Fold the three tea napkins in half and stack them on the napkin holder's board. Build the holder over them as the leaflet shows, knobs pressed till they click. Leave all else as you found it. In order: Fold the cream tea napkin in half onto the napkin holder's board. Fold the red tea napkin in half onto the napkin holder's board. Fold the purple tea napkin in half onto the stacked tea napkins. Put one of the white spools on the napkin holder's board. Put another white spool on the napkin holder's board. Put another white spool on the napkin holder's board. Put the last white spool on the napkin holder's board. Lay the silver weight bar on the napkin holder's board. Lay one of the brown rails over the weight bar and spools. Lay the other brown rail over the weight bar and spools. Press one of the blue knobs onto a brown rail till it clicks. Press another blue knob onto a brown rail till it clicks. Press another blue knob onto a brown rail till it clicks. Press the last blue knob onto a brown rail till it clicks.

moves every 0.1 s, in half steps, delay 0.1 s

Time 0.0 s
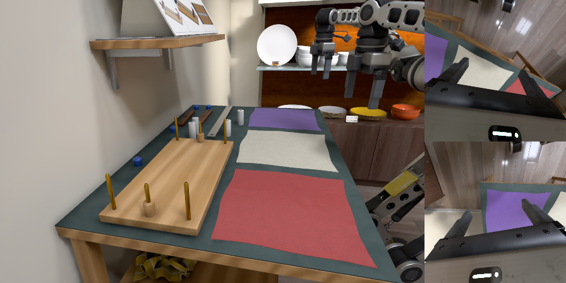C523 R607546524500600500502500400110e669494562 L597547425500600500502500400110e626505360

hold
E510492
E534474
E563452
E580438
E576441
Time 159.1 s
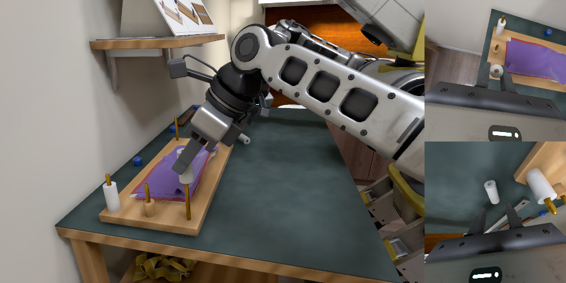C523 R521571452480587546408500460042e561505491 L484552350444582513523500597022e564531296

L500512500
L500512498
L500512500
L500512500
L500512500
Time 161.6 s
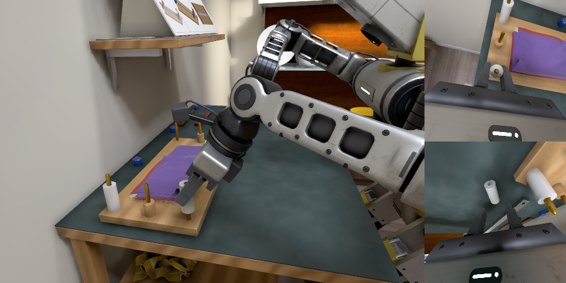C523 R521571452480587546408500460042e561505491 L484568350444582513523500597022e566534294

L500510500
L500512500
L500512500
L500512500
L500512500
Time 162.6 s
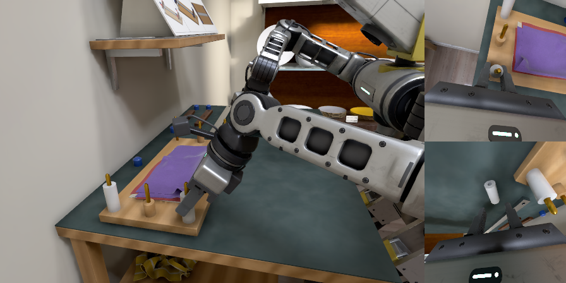C523 R522571452480587546408500460042e561505491 L484573350444582513523500597022e567535294

R500520498486500495500 L500502500500500500514
R500524500
R500522500 L502496500
R500522500 L514482497
R500520500 L523466494
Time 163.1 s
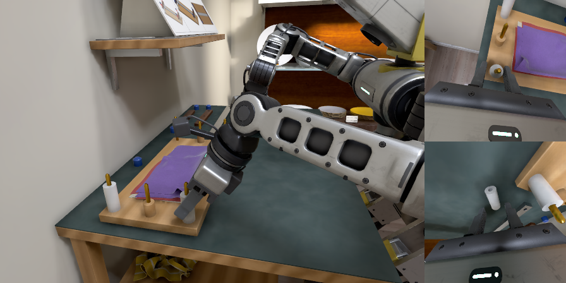C523 R521576452482590541408500460042e560509493 L484572350444582513523500597036e568535293

R500520500 L529458493
R500520500 L529456493
R500516500 L529456493
R500512500 L530458495
R500510500 L527462494
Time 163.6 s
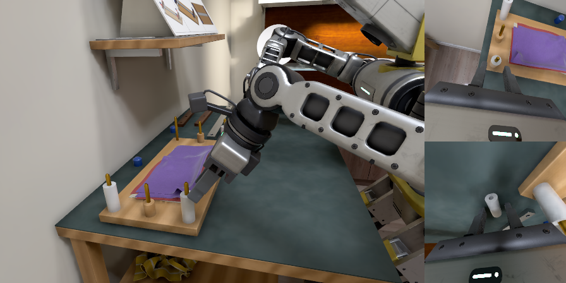C523 R521581452482590541408500460042e559511493 L492561348444582513523500597036e572535291

R500508500 L521468495
R500506500 L512482497
L504494499
R500500500
hold
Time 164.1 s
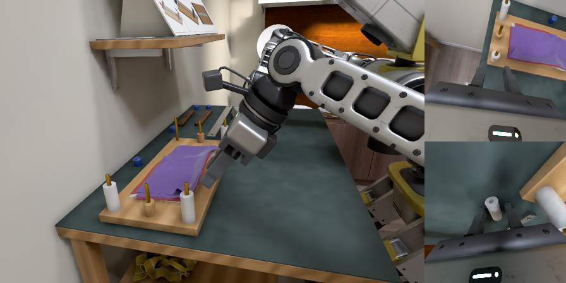C523 R521583452482590541408500460042e559512493 L496555347444582513523500597036e574535291

hold
R500500500500500500460
R500500500500500500460
R500500500500500500462
hold
hold
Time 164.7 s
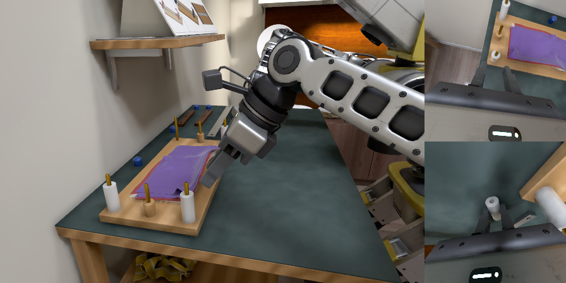C523 R521583452482590541408500460022e559512493 L496555347444582513523500597036e574535291

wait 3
R503490503
R505478505
R505472505
R505472505
R503474505
R504478507498502499500e512484509
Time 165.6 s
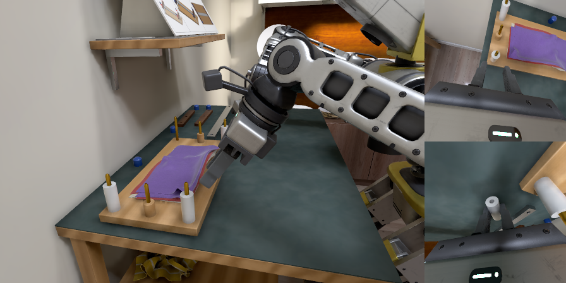C523 R523577453482590540408499460022e561508495 L496555347444582513523500597036e574535291

R502482510489506496500
R501484512478512495500
R499488515472516494500
R500490516470518493500
R500492516470518493500
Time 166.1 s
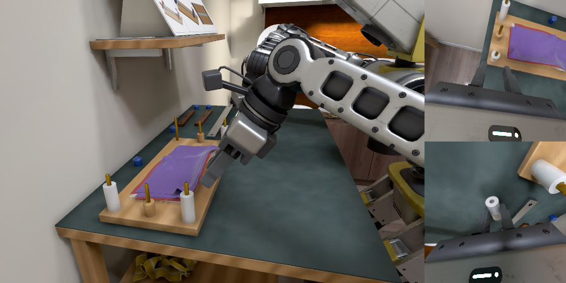C523 R523572456489596526405497470022e566509505 L496555347444582513523500597036e573535291

R500490516470518493500
R500490516470518493500
R498490517470518493500
R497490515471518492500
R497488515471518492500
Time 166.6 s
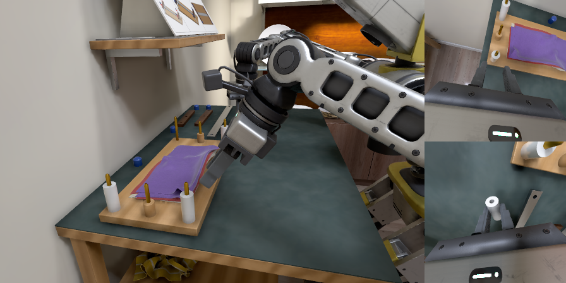C523 R523570461498600499401497487022e572515517 L496555347444582513523500597036e574535291

R495488512470518495500
R490488511469516497500
R485490508467516502500e526518531
R482490504468516505500
R482490504469516507500
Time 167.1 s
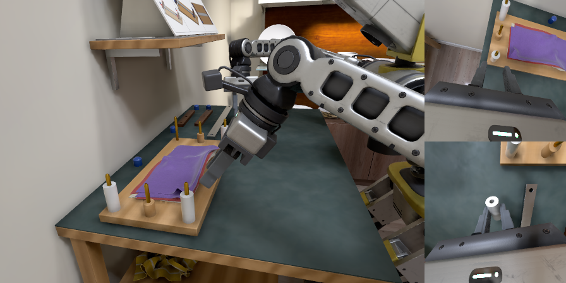C523 R520567464497596471400498503022e579520525 L496555347444582513523500597036e574535291

R481488505469516509500
R480488503469518507500
R480488503469518507500
R480488503469516507500
R481488505469516507500
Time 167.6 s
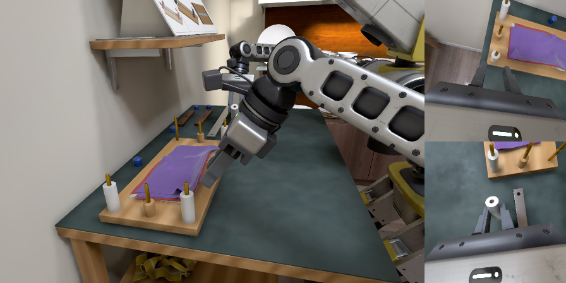C523 R515564465484583446402494520022e585527532 L496555347444582513523500597036e574535291

R479486505469516507500
R479486505469516507500
R479486505469516507500
R479486505469516507500
R479484505469516507500
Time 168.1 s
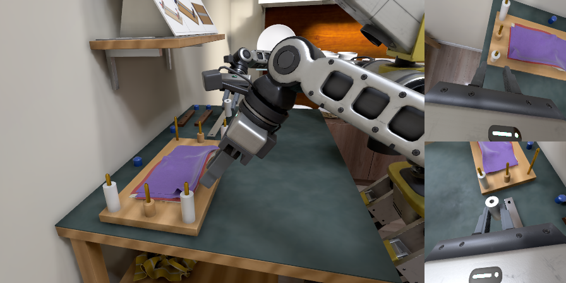C523 R509560466470563429407496536022e591535536 L496555347444582513523500597036e574535291

R477484506471516507500
R471486501477516506500e505512505
R466488494482514504500e493504497
R460488487490512502500
R455490484496510501500
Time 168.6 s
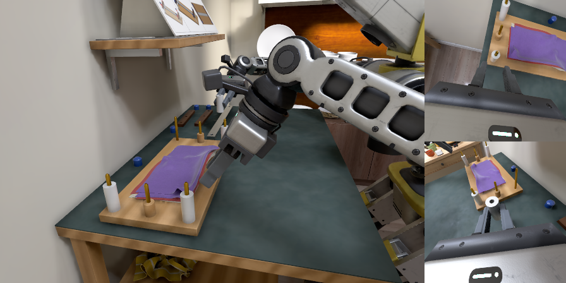C523 R501556466456545422413501549022e591538536 L496555347444582513523500597036e574535291

R452488479500510500500
R450490479500510500500
R450490479500510502500
R452490479500510502500
R452488479500510500500
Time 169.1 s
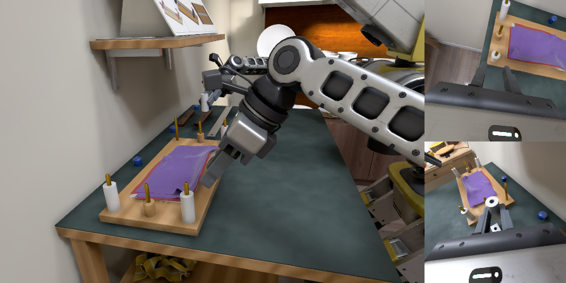C523 R488554461449544426418501557022e581535530 L496555347444582513523500597036e573535291

R454490478500508500500
R458494479500508500500
R464494478500506500500
R470496478
R476498477
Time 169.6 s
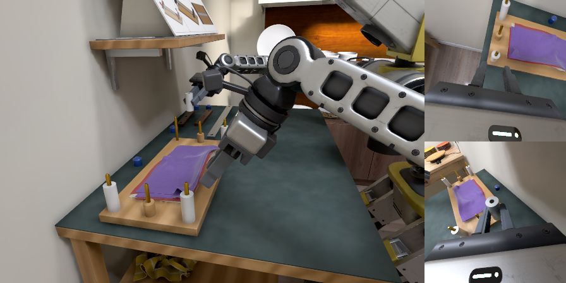C523 R477552455445544429421501562022e572534522 L496555347444582513523500597036e573535291

R478500476
R480500476
R480500476
R480500476e480490476
R480500476e484490477
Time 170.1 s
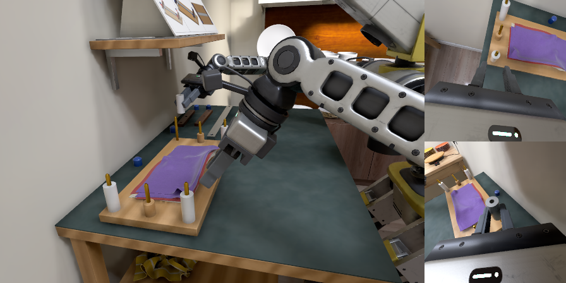C523 R471552448445544429421501562022e567533516 L496555347444582513523500597036e574535291

R481498480e484494477
R489500486e490500486 Le502500501
Re495502495
hold
hold
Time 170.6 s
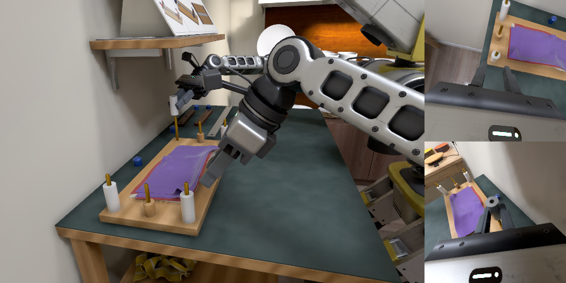C523 R468551445445544429421501562022e564532513 L496555347444582513523500597036e574534291

hold
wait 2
R500504502
R500508502
R500510502502500501500
R500510500
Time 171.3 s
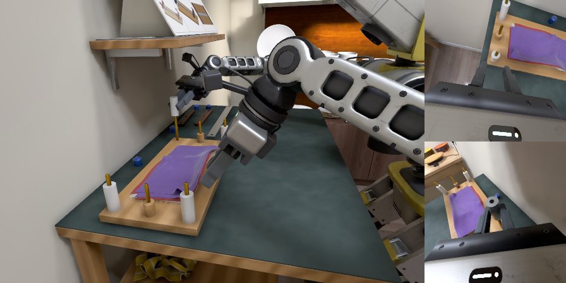C523 R468553445445544429422501562022e564533513 L496555347444582513523500597036e574534291

R500510500
R500512500
R500512500
R500512500
R500512500
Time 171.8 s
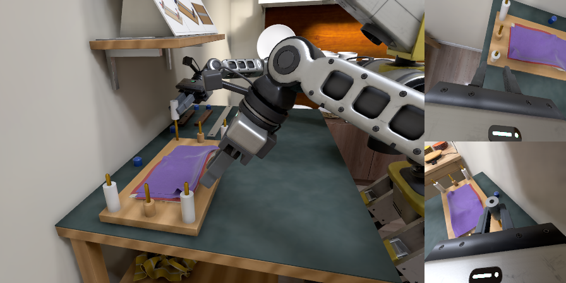C523 R468555445444545430422500562022e564535513 L496555347444582513523500597036e574534291

R500512500
R500510500
R500510500
R500510500
R500512500
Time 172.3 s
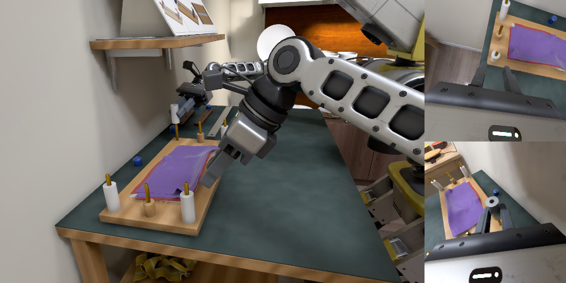C523 R468559445444545430421500562022e564537513 L496555347444582513523500597036e574534291

R500512500
R500512500
R500510500
R500510502
R500512502
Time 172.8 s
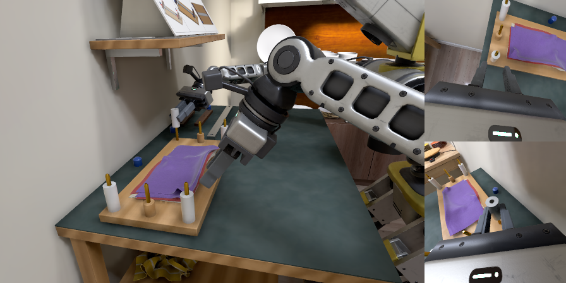C523 R468562445444545430422500562022e564538513 L496555347444582513523500597036e574534291

R500512500
R500512500
R500512500
R500512500
R500510500
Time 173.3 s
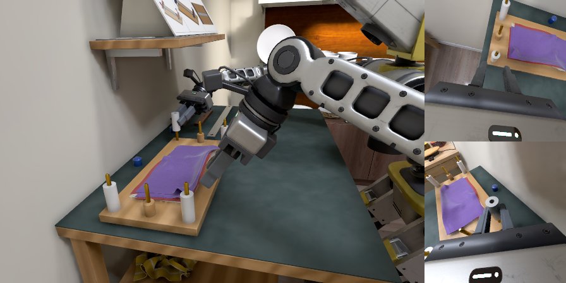C523 R468565445444545430422500562022e564540513 L496555347444582513523500597036e574534291

R500510500
R500512500
R500512500
R500510500
R500510500
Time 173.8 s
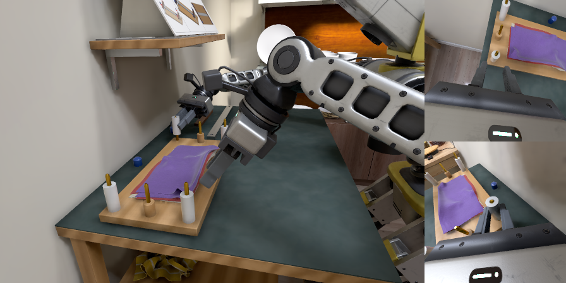C523 R468568445444545430422500562022e564542513 L496555347444582513523500597036e574534291

R500512500
R500512500
R500510500
R500512500
R500512502
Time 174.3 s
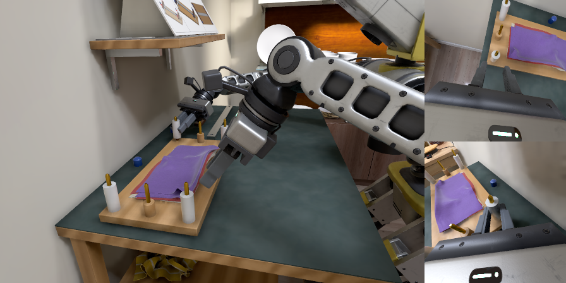C523 R468571445444545430422500562022e565544513 L496555347444582513523500597036e574534291

R500512502
hold
R498504500
hold
hold
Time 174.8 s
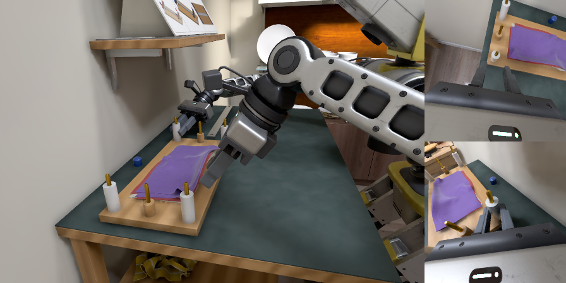C523 R468573445445545430421500562022e564545512 L496555347444582513523500597036e574534291

R500500502500502500513
hold
R500500500500500500500
hold
hold
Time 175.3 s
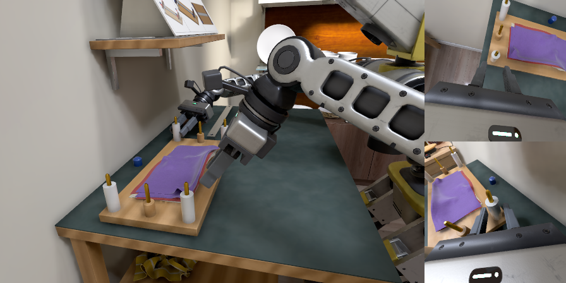C523 R468573445444545430422500562035e565545513 L496555347444582513523500597036e574534291

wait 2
R506496507
R514490517
R518486524e516484525
R521484526
R523484527500498500500
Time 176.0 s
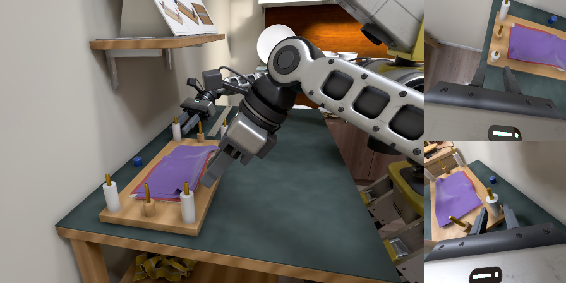C523 R471571449444545430422500562035e568543517 L496556347444582513523500597036e574535291

R526484533502496500503
R530488538503492497500 L500500500
R533490544505488495500
R538492549507486494500
R541490550507486496500
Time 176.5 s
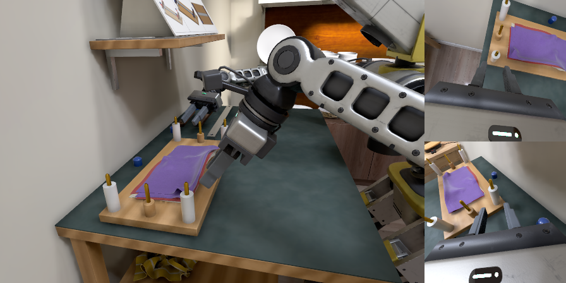C523 R479568459450548428418500557038e575541525 L496555347444582513523500597036e574535291

R541490552507486496500
R539492552507484494503
R539494552507484494500
R537494553507486496500e523486517
R536498555507486496500
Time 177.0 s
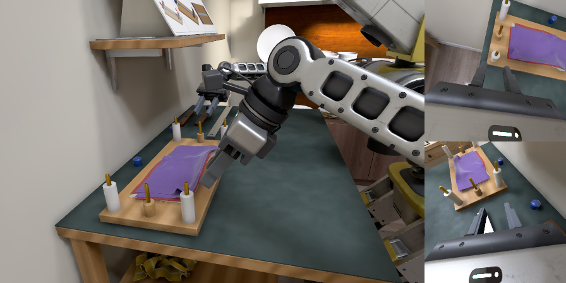C523 R490565473462555425411500545041e582539530 L496555347444582513523500597036e574535291

R534500558507486496500
R534504558505486497500
R532504558506486499503
R532504558506486499500
R532504556507486496500
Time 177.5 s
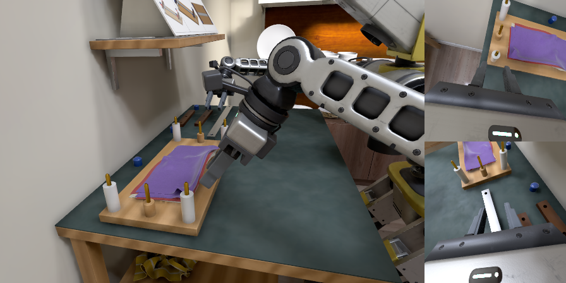C523 R499566488473560425406499534044e586539533 L496555347444582513523500597036e574535291

R529506553507486496500
R525508545506486499500
R518514533504490499500
R511522522
R505526511
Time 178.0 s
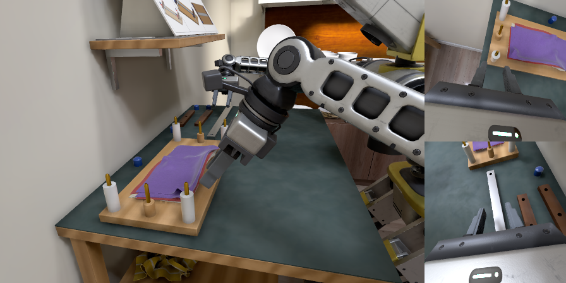C523 R506568500482564425403500523044e587539534 L496555347444582513523500597036e574535291

R503526503
R500520500
R500510500
hold
hold
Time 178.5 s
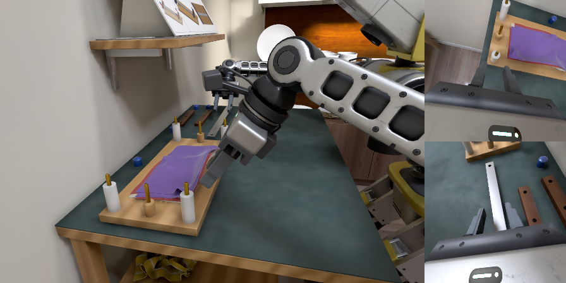C523 R506573501482564425403500523044e588541534 L496555347444582513523500597036e574535291

hold
R500508500e498496500
R498516500
R498520500
R500522500
R500520500
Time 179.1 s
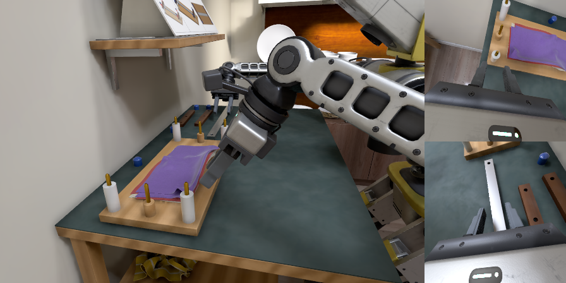C523 R506576501482564425403500523044e588542534 L496555347444582513523500597036e574534291

R498520500
R498520500502500500500
R498520500
R500512500
R500504500
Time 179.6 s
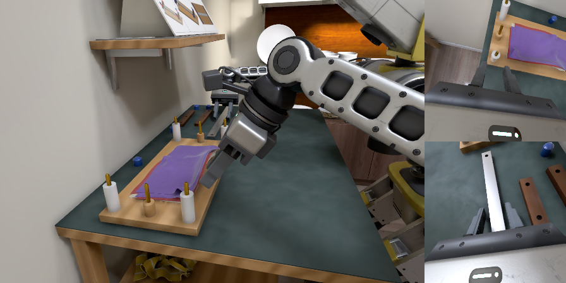C523 R506582501482565426403500523044e587544533 L496555347444582513523500597036e574535291

hold
hold
R500500500500500500460
R500500500500500500460
R500500500500500500461
hold
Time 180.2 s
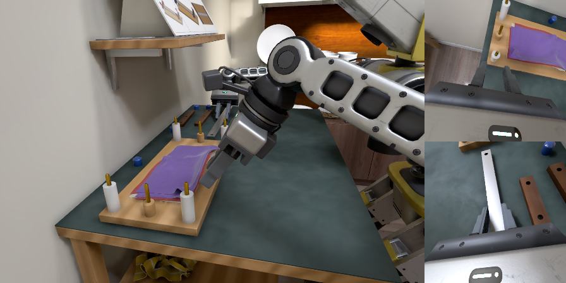C523 R506582501482565426403500523028e587544533 L496555347444582513523500597036e574534291

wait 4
R500492500
R500484500
R500478500
R500478500
R500476498
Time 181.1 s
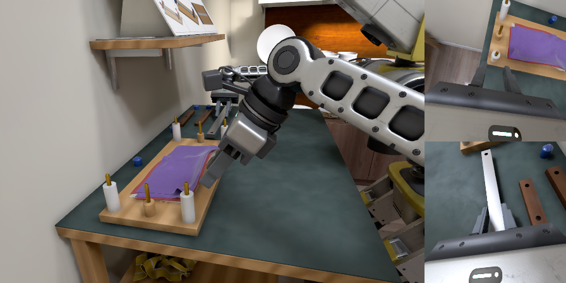C523 R506579501482565426403500523028e587543533 L496555347444582513523500597036e574535291

R500472498
R497468497
R496466493
R496466491
R498466492
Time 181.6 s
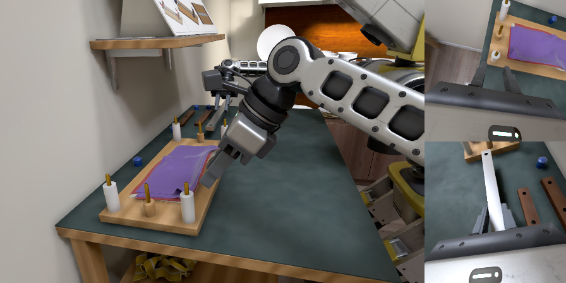C523 R505571500482565426403500523028e586540533 L496555347444582513523500597036e574534291

R498466492
R496464493e493480497 Le500500502
R496464493
R496464493
R496464491
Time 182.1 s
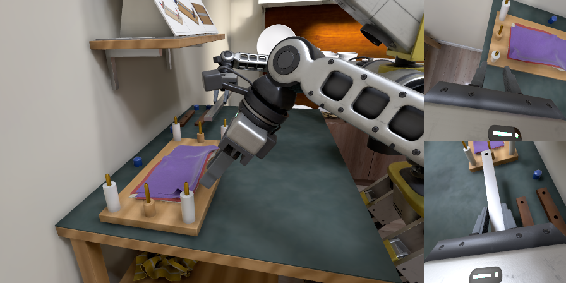C523 R504562498482565426403500523028e585536532 L496555347444582513523500597036e574535291

R496466491
R499480494
R500492500498500500500
hold
hold
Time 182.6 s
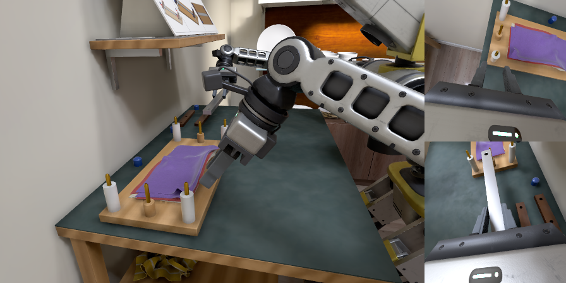C523 R504558497483564425403500523028e584534532 L496555347444582513523500597036e574535291

hold
R493496489
R487496478
R482496467500502500500
R483496463
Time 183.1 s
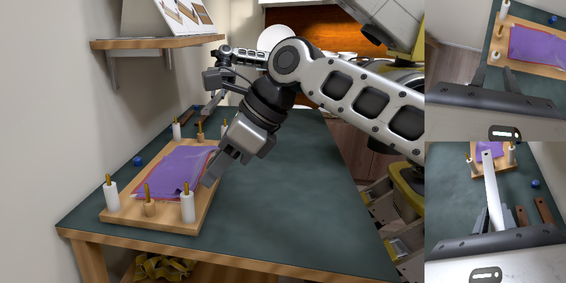C523 R501558493482564426403500524028e582534530 L496555347444582513523500597036e574535291

R486496456
R486498448
R484498442e482492486
R486498440
R488496439
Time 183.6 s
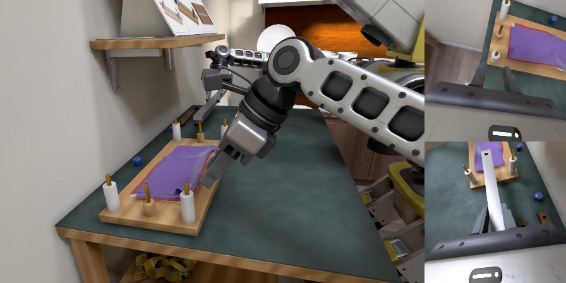C523 R497558478482565426403500524028e578533527 L496555347444582513523500597036e574535291

R487496437
R485498438
R485498438
R487498437500500500500
R487498437
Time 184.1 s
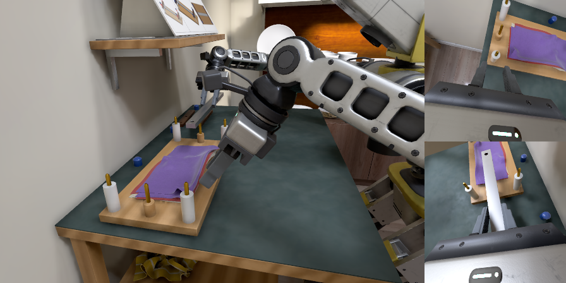C523 R493557461482565426403500524028e572533521 L496555347444582513523500597036e573535291

R485498438e473492472
R486498440e475488471
R486496440
R485498438
R487496437
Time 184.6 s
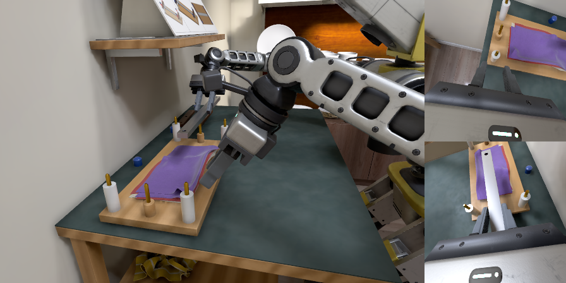C523 R489558445482565426403500524028e565531513 L496556347444582513523500597036e574535291

R487498437
R485498438
R485498438
R487498437
R488496439
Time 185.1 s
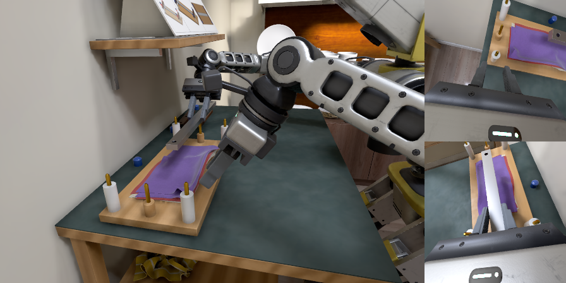C523 R485558428482565426403500524028e558531502 L496555347444582513523500597036e574535291

R486496440e478488450
R486498440
R486498440
R488498441
R490498447
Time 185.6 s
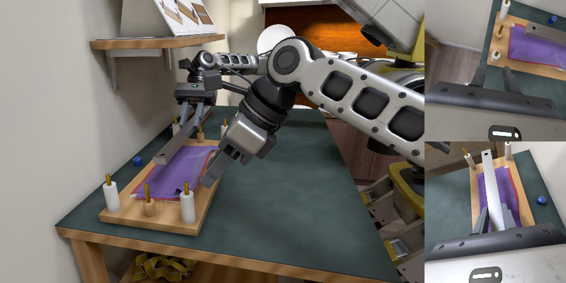C523 R481557411482565426403500524028e553530488 L496555347444582513523500597036e574535291

R489500453
R491500461
R492502465
R493500469
R495500472
